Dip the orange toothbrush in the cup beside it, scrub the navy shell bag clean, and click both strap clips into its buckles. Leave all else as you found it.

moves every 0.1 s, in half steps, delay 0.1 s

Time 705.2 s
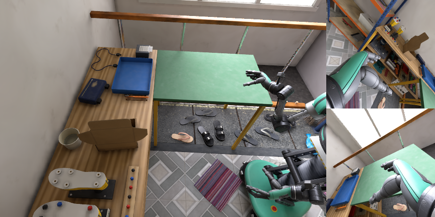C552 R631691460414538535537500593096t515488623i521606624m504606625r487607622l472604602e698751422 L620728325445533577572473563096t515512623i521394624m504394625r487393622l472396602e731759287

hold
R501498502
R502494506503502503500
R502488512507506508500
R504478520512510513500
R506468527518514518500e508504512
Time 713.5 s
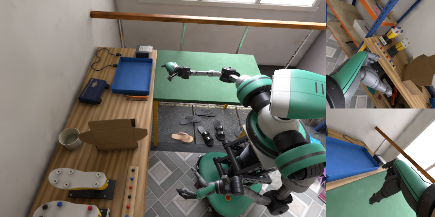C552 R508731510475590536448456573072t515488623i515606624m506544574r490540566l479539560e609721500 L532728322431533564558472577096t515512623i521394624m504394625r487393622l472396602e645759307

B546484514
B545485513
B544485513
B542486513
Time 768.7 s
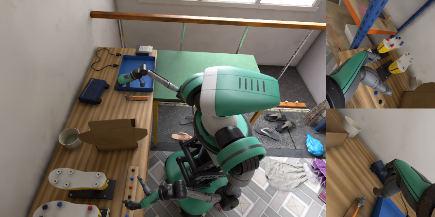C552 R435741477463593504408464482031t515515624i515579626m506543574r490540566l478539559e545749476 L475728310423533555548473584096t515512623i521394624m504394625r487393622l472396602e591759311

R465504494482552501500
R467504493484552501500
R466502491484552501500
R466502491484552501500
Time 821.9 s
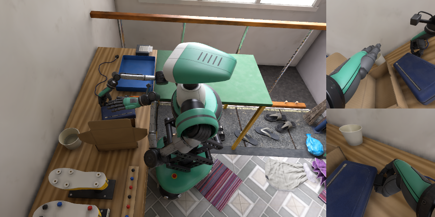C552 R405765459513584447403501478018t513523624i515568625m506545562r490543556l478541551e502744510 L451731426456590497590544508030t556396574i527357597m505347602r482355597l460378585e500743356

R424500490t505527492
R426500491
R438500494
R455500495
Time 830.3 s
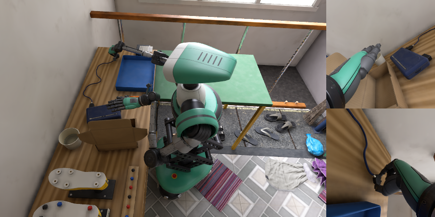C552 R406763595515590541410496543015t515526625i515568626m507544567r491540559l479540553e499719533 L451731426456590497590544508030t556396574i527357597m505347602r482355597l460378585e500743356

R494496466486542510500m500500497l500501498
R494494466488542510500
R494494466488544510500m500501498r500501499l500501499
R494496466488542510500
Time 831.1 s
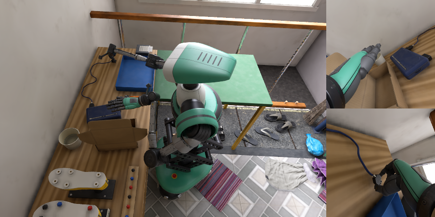C552 R404762580516598514450496586016t515525625i515568626m507545563r490542556l478542551e490720524 L451731426456590497590544508030t556396574i527357597m505347602r482355597l460378585e500743356

R496498451493540517500t501512497i502489497
R498498446495540518500t501511497i502490497
R497500442496540520500t501512497i502489497
R497498442496540522500t502513497i502487497
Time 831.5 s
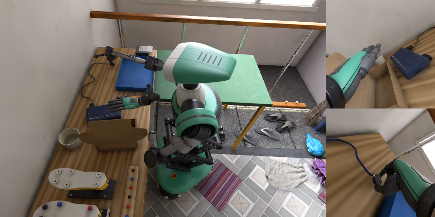C552 R403762569506600505478496598016t514526624i515568625m507545563r490543556l478542551e489723521 L451731426456590497590544508030t556396574i527357597m505347602r482355597l460378585e500743356

R498500438496540522500t502515496i502485496
R498500432498540521500t501513497i501487497
R498500423498540521500t502515496i502485496
R497498413499536519500t502517495i502483495
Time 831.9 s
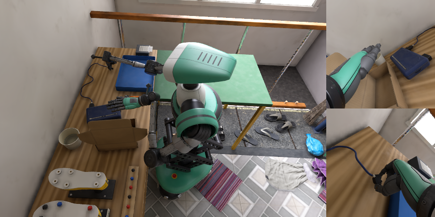C552 R402762555490599504509497600015t514526624i515568626m507545563r490543556l478542551e489729515 L451731426456590497590544508030t556396574i527357597m505347602r482355597l460378585e500743356

R498500404500528515500t502519495i503481495
R499500398500522513500t502521494i503479493
R498500396501516510500e492518461
R500500398502510506500
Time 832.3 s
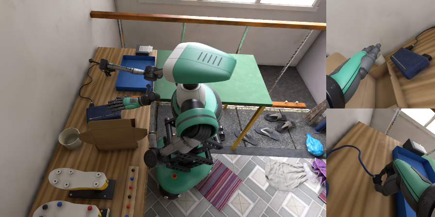C552 R401762534480598506529500596015t515526624i515567625m507545563r490543556l478542551e487734506 L451731426456590497590544508030t556396574i527357597m505347602r482355597l460378585e500743356

R505500398501508504500
R507502398501506504500t502518495i503482495
R509504397501504504500t502520494i503480494e499532419
R512504400501504504500t502518495i503482495e506540389
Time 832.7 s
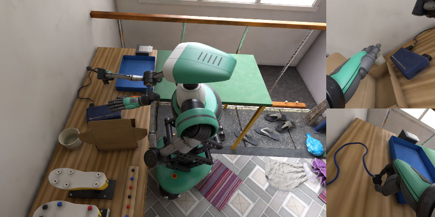C552 R402762510476597509534499594015t515526624i515567625m507545563r490543556l478542551e486739494 L451731426456590497590544508030t556396574i527357597m505347602r482355598l460378585e500743356

R517506403501504504500t502516496i503484496e512532388
R515508418501504504500t502518495i503482495e512518415
R512514442t501516496i502484496e510510449
R507520467t500510498i501490498l500500499
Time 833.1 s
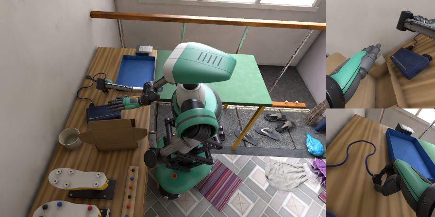C552 R405764493474596510537500593015t515526624i515568626m507545563r490543556l478542551e489744476 L451731426456590497590544508030t556396574i527357597m505347602r482355598l460378585e500743356

R502524480
R501520489i502489497
hold
hold
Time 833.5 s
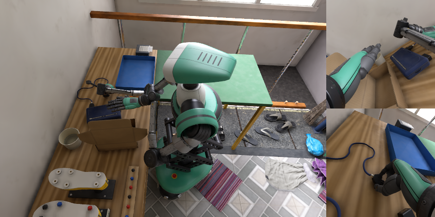C552 R406768490474596510537500593015t515526624i515568626m507545563r490543556l478542550e490745474 L451731426456590497590544508030t556396574i527357597m505347602r482355597l460378585e500743356

Rt500510498
hold
Rt500505499i501495499
Rt500501500i500500501
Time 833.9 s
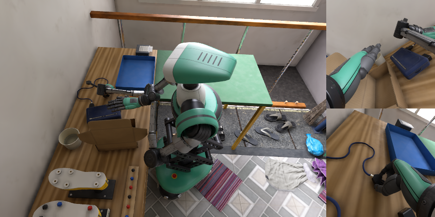C552 R406768490474596510537500593016t515526624i515568625m507545563r490543556l478542550e490745474 L451731426456590497590544508030t556396574i527357597m505347602r482355597l460378585e500743356

Rt500499500i500501500
Rt500498500i500501500
Rt500497500i500502499
Rt500497500i500502500
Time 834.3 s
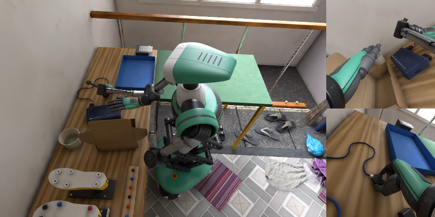C552 R406768490474596510537500593018t515525624i515571626m507545563r490543556l478542550e490745474 L451731426456590497590544508030t556396574i527357597m505347602r482355598l460378585e500743356

Rt499493500i500506500m500499504r500500503l501499503
Rt499492500m500499506r500499504l500499503
Ri500503500m500500506r500498507l501498506
Rt500495500m500500506l500499503
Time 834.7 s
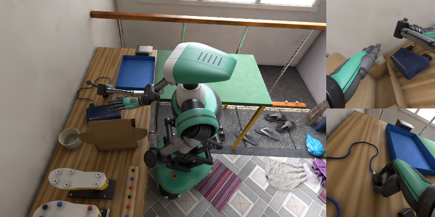C552 R406768490474596510537500593027t515518624i515576626m507544567r490542559l478541553e490745474 L451731426456590497590544508030t556396574i527357597m505347602r482355598l460378585e500743356

R500490500i501499500m499499505r500500504
R498470501500496500500m499499504r500500502l501499503
R488456502501482496500t500501500r500500502e489490499
R474456504501464489500t500503500m500500501e487488506
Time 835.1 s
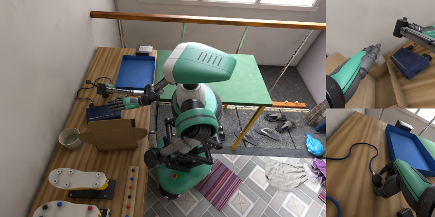C552 R405764490474596510534500594030t515515624i515576626m506543573r490541564l479539557e489744474 L451731426456590497590544508030t556396574i527357597m505347602r482355598l460378585e500743356

R466460504500452487500r500500502l500500502e484486517
R461462503500444485500e483486528
R461462503498442486500
R462462505497442490500t500501500
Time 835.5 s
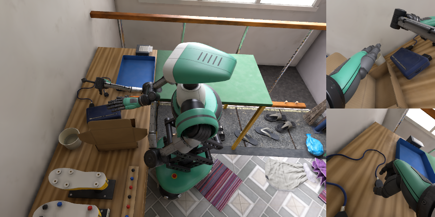C552 R398756490482598502498498600027t515517624i516576626m506543574r490541566l479539560e485741479 L451731426456590497590544508030t556396574i527357597m505347602r482355598l460378585e500743356

R466464504496440495500 L500498500
R472468504495440497500
R478472504492440500500e505498544
R482474503489440505500e510502547
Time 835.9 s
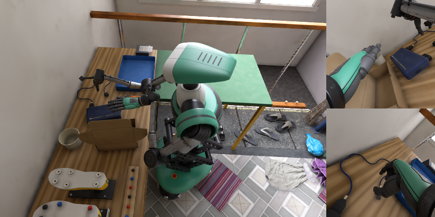C552 R391749490488599492456502590026t515518624i516576626m506543574r490541566l479539560e484739486 L451731426456590497590544508030t556396574i527357597m505347602r482355598l460378585e500743356

R487478504488442508500
R489480505484444511500e517506541
R491482505483444512500e517502543
R493484504483442512500
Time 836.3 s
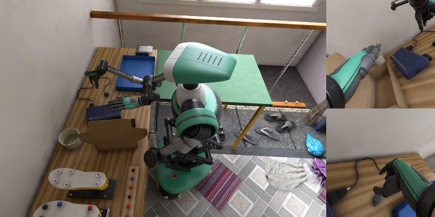C552 R388744491488597478422505562026t515518624i516576626m506543574r490541566l479539560e487740495 L451731426456590497590544508030t556396574i527357597m505347602r482355598l460378585e500743356

R497488503483442512500
R499496504484444509500
R506506505486442508500 L502510506499500498500
R509514503487442506500 L505528517500502494500e502504506
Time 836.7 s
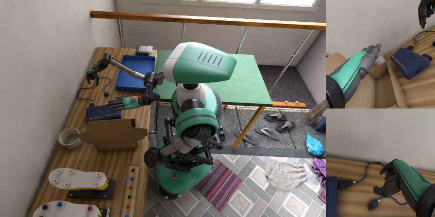C552 R388742491495592462402503518026t515518624i516576626m506543574r490541566l479539560e488738500 L451732426457590497590543508030t556396574i527357597m505347602r482355597l460378585e500743357

R518526503489442503500 L508548533500502492500
R521532502490440501500 L508566546500504487500
R527540500492440500500 L505570553500504487500
R532548501494440500500 L501564552500504487500
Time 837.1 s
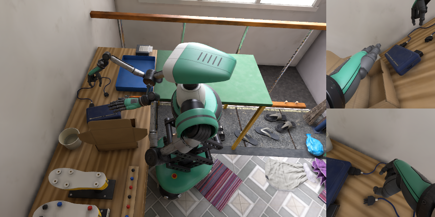C552 R392747491510590457402501480026t515518624i516576626m506543574r490541566l479539560e487735504 L452743434463593497593537506030t556396574i527357597m505347602r482355598l460378585e503746361

R534552500494440500500 L495554552501502489500
R533550498493442498500 L487550554502502491500e500500535
R529542500496452499500 L485542548502502493500
R521530500498464499500 L488530537501502496500
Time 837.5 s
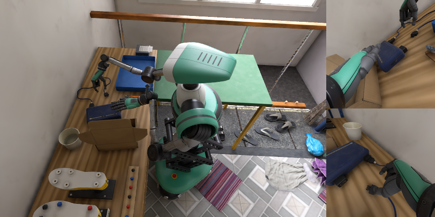C552 R400758491528588461419500441026t515518624i516576626m506543574r490541566l479539560e483730505 L451755445470596498595530504030t556396574i527357597m505347602r482355598l460378585e503747369

R515518500499478498500 L493518525501502498500
L497506511
hold
hold
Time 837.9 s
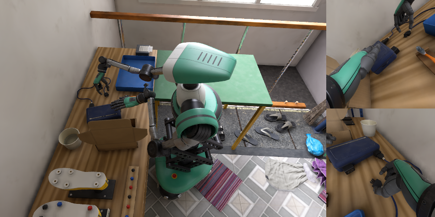C552 R402762491534587465428500431026t515518624i516576626m506543574r490541566l479539560e481728505 L449758450472596499596528504030t556396574i527357597m505347602r482355598l460378585e503747371

hold
hold
Re503498511 L500500500
Re507494523
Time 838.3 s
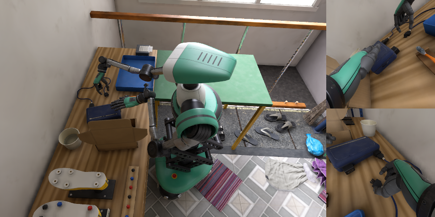C552 R402761491534587465428500431026t515518624i516576626m506543574r490541566l479539560e482728506 L449758449472596499596528504030t556396574i527357597m505347602r482355598l460378585e503747371

Re509490529
Re509486529
Re509484529
R500500500e506484527
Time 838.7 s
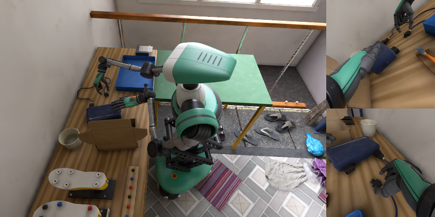C552 R402761491534587465428500431026t515518624i516576626m506543574r490541566l479539560e483725512 L449758450472596499596528504030t556396574i527357597m505347602r482355598l460378585e503747371

Re506488519
hold
hold
hold
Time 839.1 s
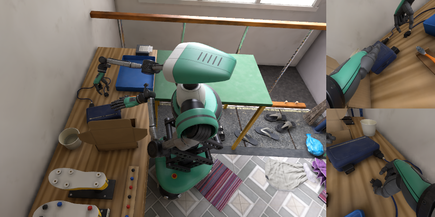C552 R402762491534587465428500431026t515518624i516576626m506543574r490541566l479539560e484723514 L449758449472596499596528504030t556396574i527357597m505347602r482355598l460378585e503747371

R502502501500508500500
R506506500498516499500
R510508499498520499500
R510508499498520499500
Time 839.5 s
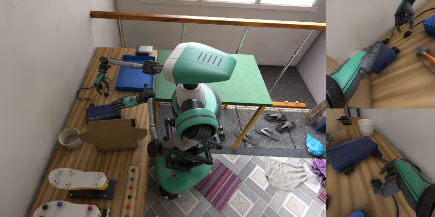C552 R403762491532587462423500436026t515518624i516576626m506543574r490541566l479539560e488727517 L449758449472596499596528504030t556396574i527357597m505347602r482355598l460378585e503747371

R508516500498518499500
R506524498498514499500
R502526499
R500522500
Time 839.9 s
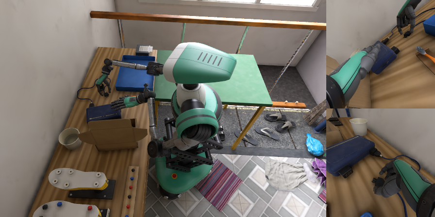C552 R404766491527586457416500446026t515518624i516576626m506543574r490541566l479539560e493731519 L449758449472596499596528504030t556396574i527357597m505347602r482355598l460378585e503747371

R502514499500500500500
R502506499i499500500
hold
Ri499499499
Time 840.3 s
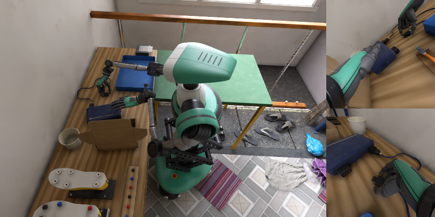C552 R404768491527586457416499446026t515518624i516576626m506543574r490541566l479539560e493731518 L449758449472596499596528504030t556396574i527357597m505347602r482355598l460378585e503747371

Rt499500500
hold
hold
hold
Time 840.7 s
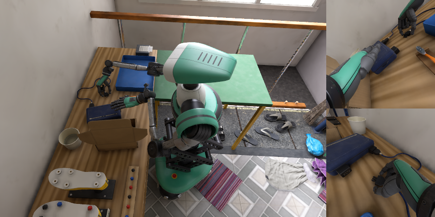C552 R404768491527586457416500446026t516518624i515575625m506543574r490541566l479539560e493731518 L449758449472596499596528504030t556396574i527357597m505347602r482355598l460378585e503747371

R502504499t499503500i500498500
Rt499505500i500496500
hold
Rt499505500i500496501
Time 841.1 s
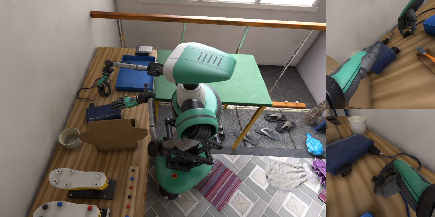C552 R404768491527586457416500446023t516520625i515573625m506543574r490541566l479539560e493731518 L449758449472596499596528504030t556396574i527357597m505347602r482355598l460378585e503747371

R499504498t499505500i500496501
Rt499505500i500496500
Rt500505500i500493500
Rt499505500
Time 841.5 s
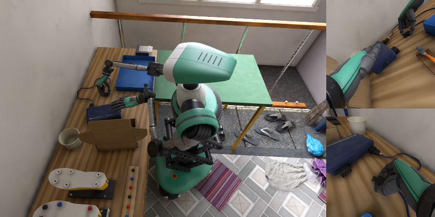C552 R404768491527586457416499446017t516524625i515570626m506543574r490541566l479539560e493731518 L449758449472596499596528504030t556396574i527357597m505347602r482355598l460378585e503747371

Rt499502499i500498499
Rt500512497i501488497m500500499r500500498l500500499
Rt501522493i503478492m500500497r500500497l501500497
Rt502529490i504472490
